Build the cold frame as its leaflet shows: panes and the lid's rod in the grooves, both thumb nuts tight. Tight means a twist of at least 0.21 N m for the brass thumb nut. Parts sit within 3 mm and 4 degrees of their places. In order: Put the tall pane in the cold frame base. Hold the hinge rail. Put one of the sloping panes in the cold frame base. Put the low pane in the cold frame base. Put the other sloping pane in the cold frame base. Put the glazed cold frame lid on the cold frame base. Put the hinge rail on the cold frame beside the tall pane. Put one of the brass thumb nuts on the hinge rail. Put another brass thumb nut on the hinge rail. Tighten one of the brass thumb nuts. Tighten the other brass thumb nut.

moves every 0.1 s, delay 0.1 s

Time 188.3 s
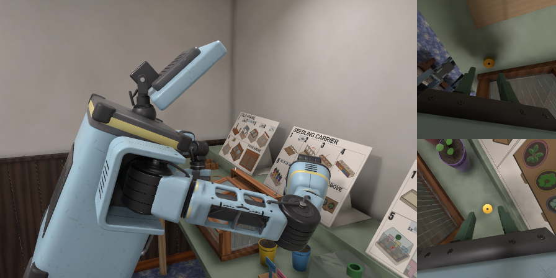C513 R578631488498596529600501505048e549585402 L489635538497596471599499486046e427573597

R500513500
R500505500
hold
hold
R500505500 L500505500
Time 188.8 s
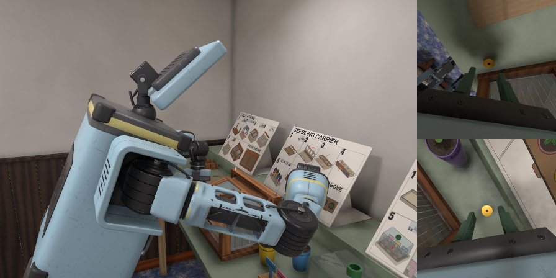C513 R578636488498596529600500505048e548589401 L489635538497596471599499486046e427573597

R500511500 L501511501
R499516501 L502517501
R499518501500501500500 L502519501
R499517501 L501517501
R500513501 L501513501
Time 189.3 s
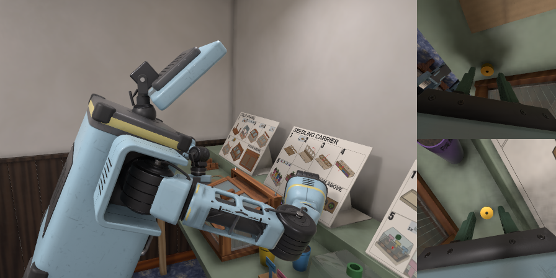C513 R578643488498596529600500504048e547591402 L489642538497596471599499486046e427576597

R500507500 L501508501
hold
hold
R500500500500500500460 L500499500500500500460
R500500500500500500460 L500500500500500500460
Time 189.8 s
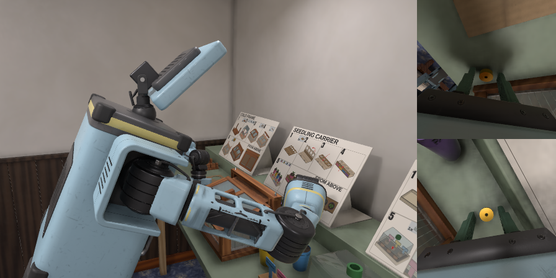C513 R578646488498596529600500504047e547593402 L490645538497596471599499486044e428577597

R500500500500500500461 L500500500500500500463
hold
hold
hold
R500492500 L500493500
R500483500 L500484500
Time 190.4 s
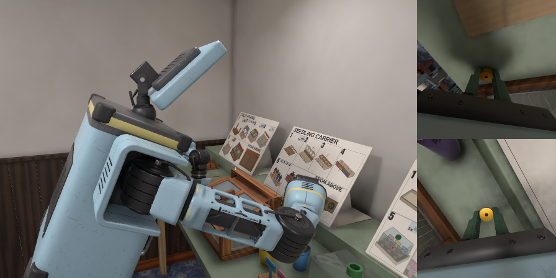C513 R578646488498596529600500504026e547593402 L489645538497596471599499486026e428577597

R500469500 L500472500
R500458500 L500462500
R500451500 L502454499
R501451501499498501500 L505451499500498500500e504480501
R505458506497493501500 L514453499500494500500e512480499
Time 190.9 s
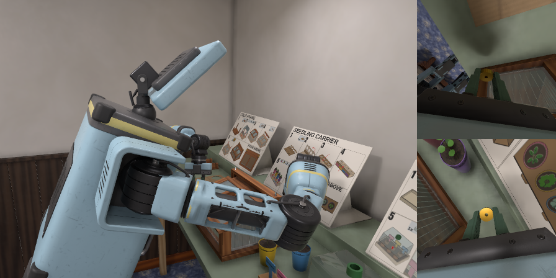C513 R578625489498596529600500505026e549585401 L490625538497596471599499487026e427572597

R510466512495489501500 L523456499500490500500
R512476514493486501500 L532462498500487501500
R512479514492484501500 L539465497500484500500
R509481511492484501500 L541468497500483500500
R506481509492484501500 L540468497500482499500
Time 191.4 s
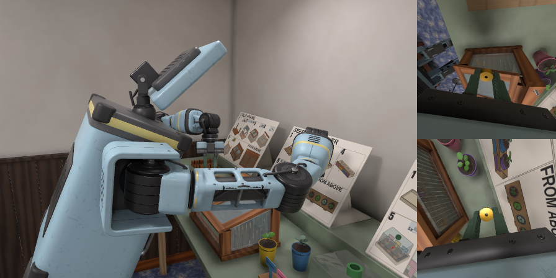C513 R583609495490598516596505528026e550571418 L506603538504596471599499510026e438563596

R502481505492483501500 L540468497500482499500
R497481502492483501500 L539469498501483500500
R492481497492484500500 L534476498501486500500e524483487
R487481493492484500500 L528486497501488499500
R480480488492483501500 L520500498500491499500
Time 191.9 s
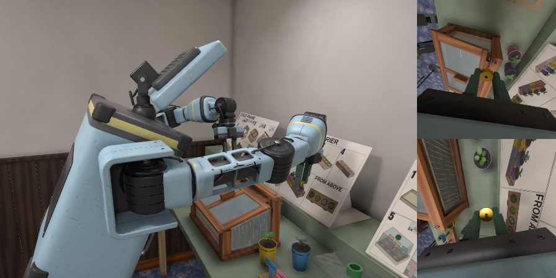C513 R582599496487599498583512555026e544559435 L526588537512596474592499539026e454555590

R473480483492483502500e506486481 L512512499500494500500
R466480477492484502500e509480470 L506516501
R462481472492484502500e507475465 L502515500
R462484473493485502500e504475470 L500508500500500499500
R467491477494488502500e501477476
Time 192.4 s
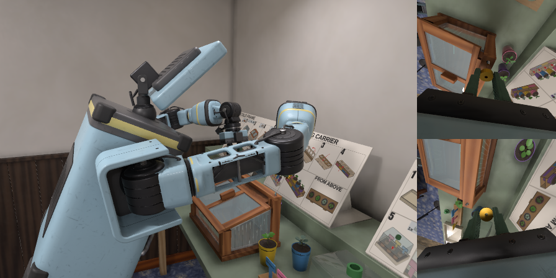C513 R566588484490597479561522576026e547550424 L531593537514596475589499546026e457556588

R475504483495491502500e500485482 L500501500
R484515489497494502500e500491488
R492519495e500494494
R497517498500496501500e500494498
R499509500502481505500e497491500 Le500500500
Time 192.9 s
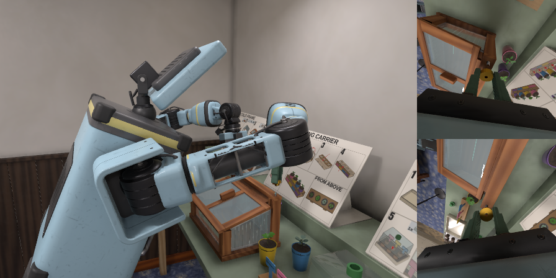C513 R556593477491596472550529581026e548542416 L531594537514596475589499546026e457557589

R500502501504464510500e498494500
R500501500505456512500e498494500
R500499500505455513500
R500500500505455513500
R500500500505455512500e500500499
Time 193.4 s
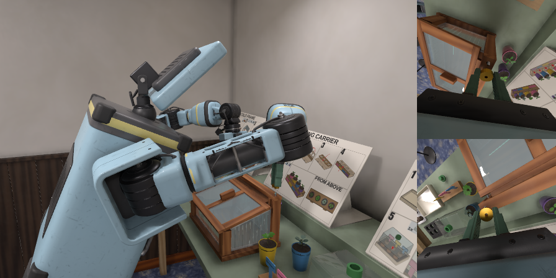C513 R556594477491596472480526595026e547539416 L531594537514596475589499546026e457557589

R500500500505455512500e498493501
R500499500504455513500
R500500500504455513500
R500500500505457512500 L500500500
R500500499503473507500
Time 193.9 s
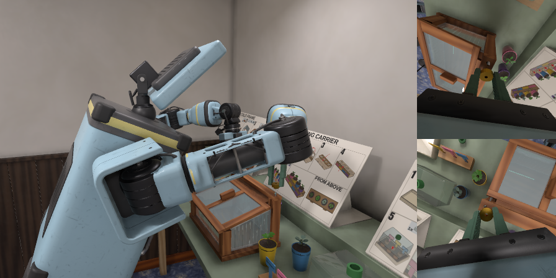C513 R556594477490596472412505547026e547541416 L531594537514596475589499546026e457556588

hold
hold
hold
R500500500500500500500
R500501499 L499501502
R499502497 L498501504
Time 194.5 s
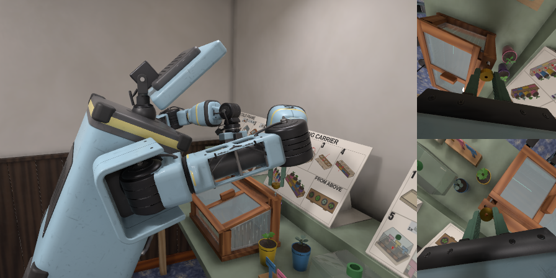C513 R556595476491596472405501532026e548542415 L531594537514596475589499546026e457556589

R499502496 L498501505
R499502496 L498501504
R499502496 L499503503499500500500
R499502496 L499504503
R500503497 L499505502
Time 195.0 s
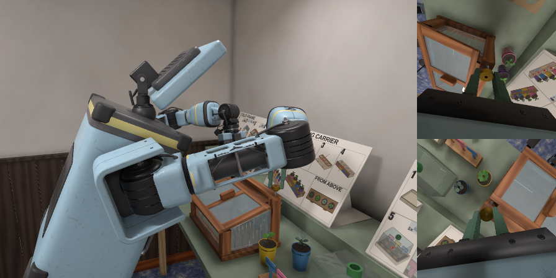C513 R556596474491596472405501533026e548542413 L530595539514596474589499546026e455557589

R500505498 L500505500
R500505499 L500505500
R500505500e500499501 L500504500
R500505500
R500505500
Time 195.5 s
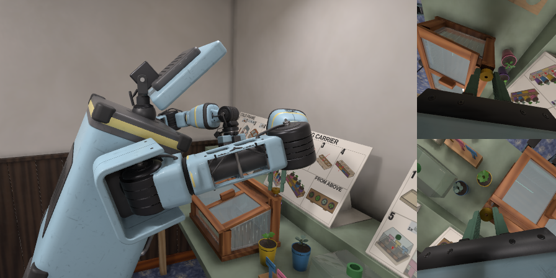C513 R556598473491595472405500533026e549543412 L530597540514596474589499546026e454559590

hold
hold
R500500500500500500500
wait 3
R500500500500500500516 L500501500500500500516
hold
hold
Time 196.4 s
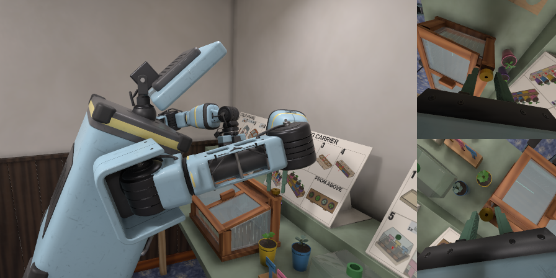C513 R556599473491595471405500533041e549543413 L530598539514596474589499546041e454559590

hold
R500501500502500499500 L500500500502500501500
R500502500506500497500 L500501500506500503500
R501502500510500496500 L501501500510500504500
R501501500513500495500 L501500500512500506500
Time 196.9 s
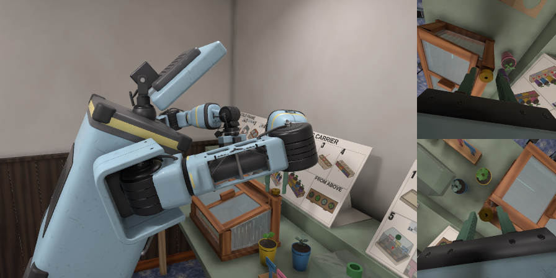C513 R555599474493597477405501532042e549543410 L530598540511597480589499546042e456558589

R500501501514500495500 L500501500513500506500
R500501501513500496500 L500500500512500505500
R500500500510500497500 L499500501509500504500
R500500500505500498500 L500500501505500502500
L500501500502500501500
